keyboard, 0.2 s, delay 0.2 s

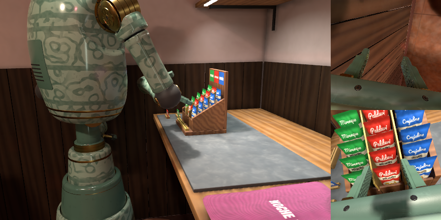R 100 235 1208, 89 44 14, 15 1 -99, 57. L -388 532 1352, -23 81 54, -11 53 -84, 62. Base. Camera 1179, 0 22 98, 100 2 0

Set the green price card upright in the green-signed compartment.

R> d11 r7 s33 L> d41 r30 w8 k7 e15 j4 z4
